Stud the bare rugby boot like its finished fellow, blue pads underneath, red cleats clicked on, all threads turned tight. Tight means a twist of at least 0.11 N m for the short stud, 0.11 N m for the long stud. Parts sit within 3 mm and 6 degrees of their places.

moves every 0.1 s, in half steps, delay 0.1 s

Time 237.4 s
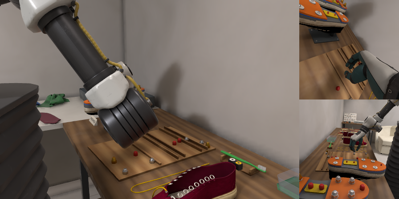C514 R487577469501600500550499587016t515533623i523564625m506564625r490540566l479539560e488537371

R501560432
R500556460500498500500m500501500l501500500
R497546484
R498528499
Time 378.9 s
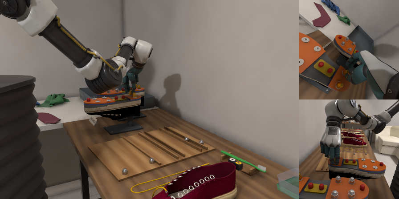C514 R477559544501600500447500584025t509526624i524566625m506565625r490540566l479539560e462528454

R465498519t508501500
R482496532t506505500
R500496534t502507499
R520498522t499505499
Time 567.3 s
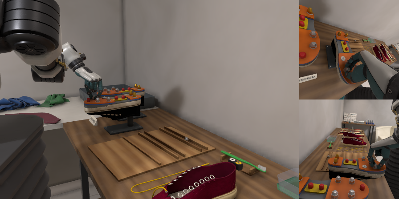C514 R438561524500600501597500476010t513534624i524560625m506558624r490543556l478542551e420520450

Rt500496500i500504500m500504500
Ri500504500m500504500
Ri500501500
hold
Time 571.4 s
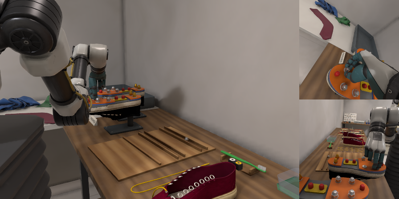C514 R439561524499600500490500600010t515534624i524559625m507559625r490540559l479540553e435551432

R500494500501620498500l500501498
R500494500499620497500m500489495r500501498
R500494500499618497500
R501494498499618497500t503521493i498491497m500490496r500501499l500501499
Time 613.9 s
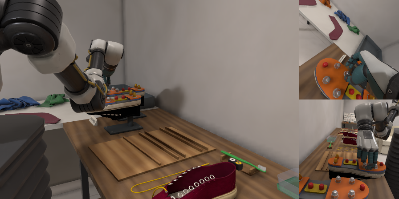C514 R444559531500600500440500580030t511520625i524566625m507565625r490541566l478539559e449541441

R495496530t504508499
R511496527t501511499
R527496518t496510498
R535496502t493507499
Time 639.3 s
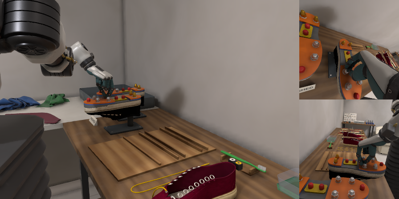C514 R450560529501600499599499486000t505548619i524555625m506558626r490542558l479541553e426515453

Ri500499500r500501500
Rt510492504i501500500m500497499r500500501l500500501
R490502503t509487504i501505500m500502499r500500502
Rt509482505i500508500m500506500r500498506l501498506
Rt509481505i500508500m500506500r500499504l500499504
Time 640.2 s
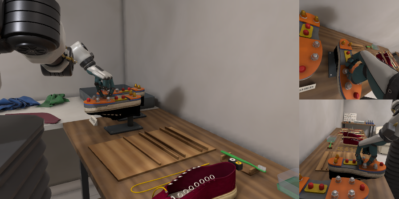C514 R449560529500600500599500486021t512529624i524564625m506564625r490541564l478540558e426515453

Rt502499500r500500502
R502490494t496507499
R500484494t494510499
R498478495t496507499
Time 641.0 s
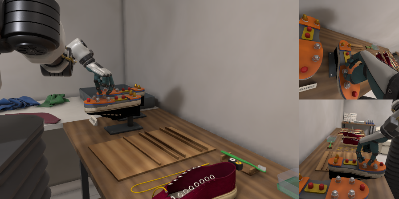C514 R449555530500600500599500488021t515529624i524564625m506565625r490541566l479539559e425515453

R492484505491470501500
R486490510489452502500
R484494509490438503500
R484494503494430504500
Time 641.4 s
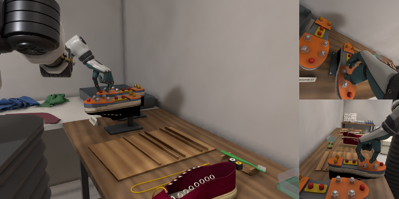C514 R447554531499600493599501512021t515529624i524564625m506565625r490541566l479539559e425516452

R485496495499426504500
R485496488501424504500
R484496486503424503500
R485496484505424504500
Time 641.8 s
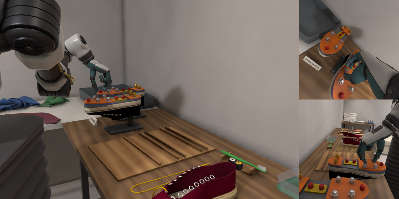C514 R444553531500600492580505559021t515529624i524564625m506565625r490541566l479539559e425531446

R487496483507424505500
R487496483507424505500
R487500483505424504500
R487504483503424503500
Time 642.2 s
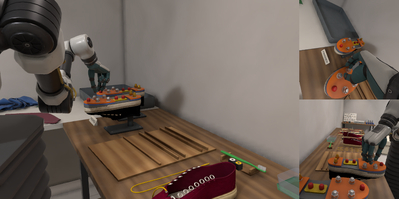C514 R441554528500600497532503595021t515529624i524564625m506565625r490541566l479539559e429544437

R488506485504426501500
R486508484506432502500
R488508487504442501500
R491506488502456501500
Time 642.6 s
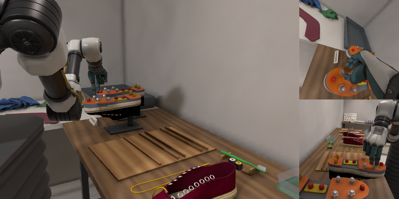C514 R439556525500600500485500599021t515529624i524564625m506565625r490541566l479539559e436548435

R494508494502474501500
R498512495
R499514497
R498514499
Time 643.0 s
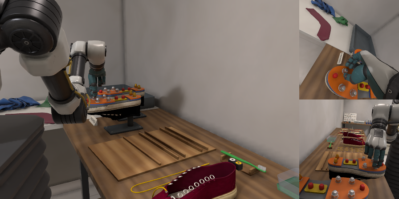C514 R439558524500600501474499596021t515529624i524564625m506565625r490541566l479539559e439550434

R498512499
R499506497
hold
R499498497
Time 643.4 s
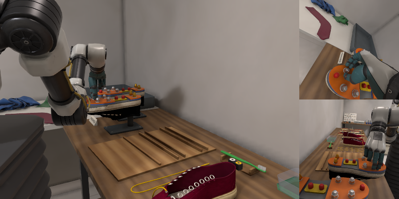C514 R439561525500600500474499597021t515529624i524564625m506565625r490541566l479539559e439551433

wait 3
Rt500505500i500496500m500495500
hold
Rt500505500i500496500m500495500
Rt500502499m500499499
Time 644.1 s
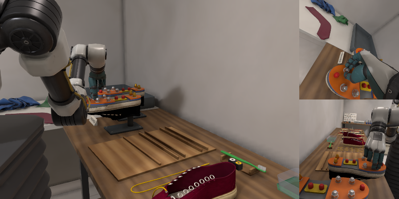C514 R439561524500600500474500597014t515531625i524561625m506560625r490541566l479539559e439551433

Rt501516495i499494498m500493497r500500499l500500499
Rt504531486i497486495m499487493r500500497l500500498
Rt506541478i496481491m499482490l501500497
Ri497482492m499484491r500500497
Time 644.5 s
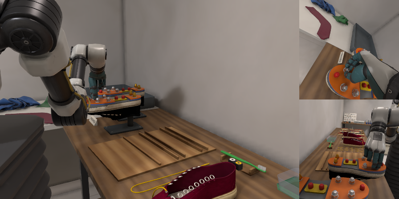C514 R439561524500600500474500597008t515534624i523560625m504554623r490541564l479539557e439551433

R496494501500514500500t505538480i497480491m501488494r500500497l501501497
R496494501500556500500i498479491m502495498
R495494502500594500500t504533483i497481492r500500497l500500498
R493494502500614500500t503528487i499484494m500502502r500500497l500500498
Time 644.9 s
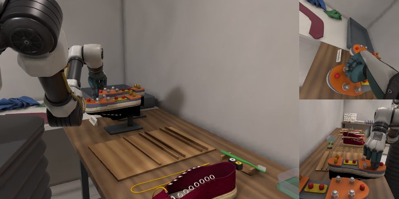C514 R439561524500600500507500600001t514537623i525560625m505545618r490541561l479540555e432551431

R492494504500620500500t504522491i497488496m500504503l500500498
R492496504500620500500t506517494i498490497m501505503r500501497l500501498
R492498504501620498500t508512496i497492497
R492500504501616498500t507508498i498494498m501505503l500501499
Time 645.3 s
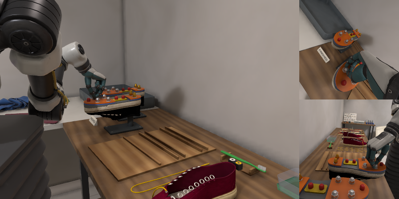C514 R439560523499600499572501570000t509540622i524560625m505549620r490541558l479540552e422546433

R492500504503612499500i499493499m500502503r499501499l500501499
R492502505502594501500t508509498i499493498m500500501
R492504504500578500500r499501499l500501499
R494506504500568500500t508502501i499497499m500500501r500501500l500501500
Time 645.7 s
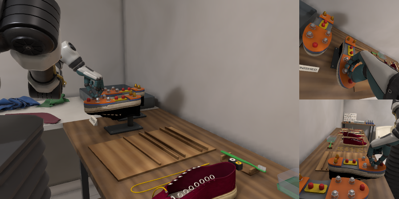C514 R439560524500600500600500500000t507542621i524557625m506554623r490542556l478541551e419528446

R495506502500552500500t508501501i499498500m500500501r500500501l500500501
R495506502499528502500
R495506502499510502500m500498500
Rt509498502m500499500
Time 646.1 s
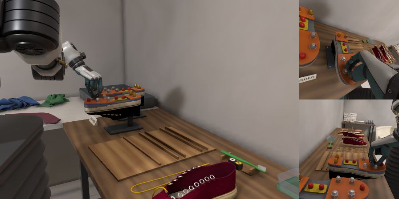C514 R439560524500600500597500476000t506543621i524557625m506555624r490542557l478541552e420518450

Rt509497502i500499499r500500501l501499501
Rt509497502m500499500r500500502
Rt509495502i500501500m501502500l501500502
R497506501t509491502i500504500m501506500r500500504l500500502
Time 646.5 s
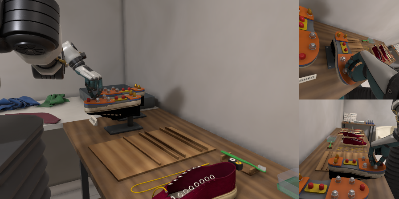C514 R438560524500600500597500476001t507541622i524558625m506556625r490542559l478541553e420517450

Rt508488502i500506500m500509500r500500504l500499505
Rt506490502i499505500m500509501r500500504
Rt504493501i499504500m500507501l501499504
Rt501498500r500500502
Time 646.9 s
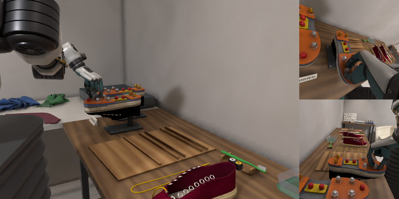C514 R438561525500600500597500476021t515529625i523565625m506565625r490542564l478539558e420518450

Ri500501500m501500500
Rm500499500r500499501
R497492497i500499500r500499501
R499490497
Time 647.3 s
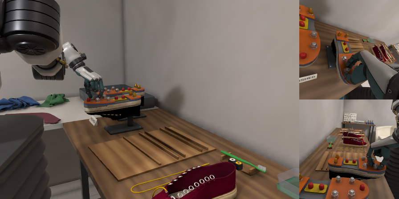C514 R438561524500600500597500476022t516529624i523565625m506565625r490541565l479539559e420518450

R499484497r500499501
R499478496
R499474497
R497474497500498500500
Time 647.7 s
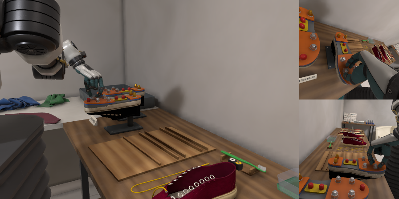C514 R438557524500600500597500476021t516529624i523565625m506565625r490540566l479539559e420517450

R497478497502490501500
R499482496502480501500
R503488492502464501500
R504490489502450501500
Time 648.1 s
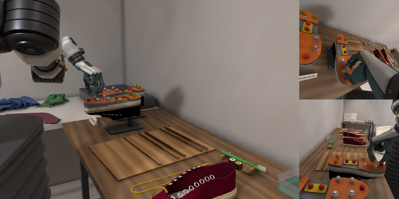C514 R439554524499600501599501490021t516529624i523565625m506565625r490540566l479539559e419523448

R506494483502438501500
R507494481500432500500
R506496483500428500500
R505494485500428500500
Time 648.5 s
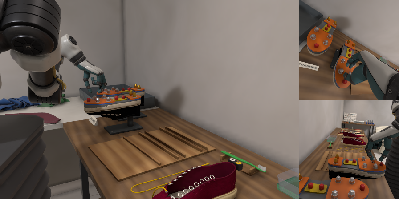C514 R440553521498600501594502535021t516529624i523565625m506565625r490540566l479539559e419538439

R505496485500428500500
R505496485500428500500
R505496485500428500500
R505496485500428500500
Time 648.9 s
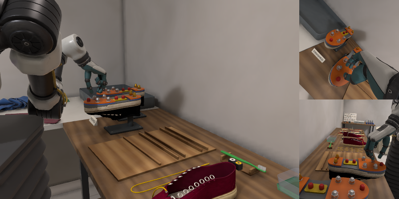C514 R442553519497600499565502576021t516529624i523565625m506565625r490540566l479539559e423547433

R505498485500428500500
R505500485500430500500
R505502485502430501500
R503502486502428501500
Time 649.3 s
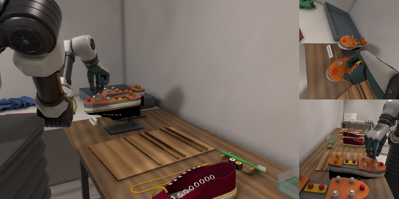C514 R443554516498600498520502598021t516529624i523565625m506565625r490540566l479539559e432552430

R503504486503428499500
R502504488503430499500
R502506488503432499500
R502504490503438499500
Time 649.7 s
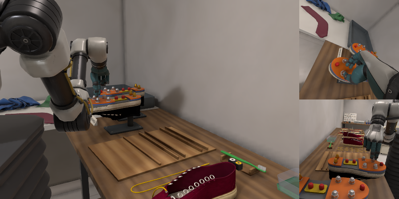C514 R444555514500600499471501596021t516529624i523565625m506565625r490540566l479539559e445554429

R501502492502452501500
R498502493502466501500
R498508495500482500500
R497514497
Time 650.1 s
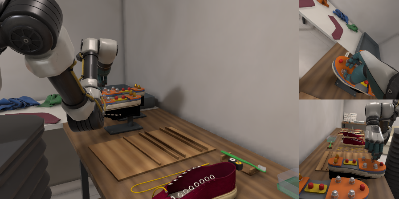C514 R444556513500600501448500585021t516529624i523565625m506565625r490540566l479539559e452553429

R498516499
R498514499
R499508497
R499504497
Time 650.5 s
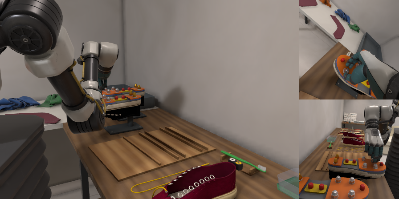C514 R444560513500600500447500585021t516529624i523565625m506565625r490540566l479539559e452555428

hold
hold
hold
Rt499504500i500496500m500495500
hold
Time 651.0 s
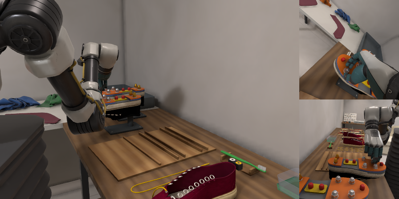C514 R444561513500600500447500585021t516529624i523564625m506565625r490540566l479539559e452555428

Rt500499500i500496500m500495500
Ri500496500m500496500
Rt501513496i500496498m500495497r500500499
Rt503532488i498487495m499487493r500500497l500500498
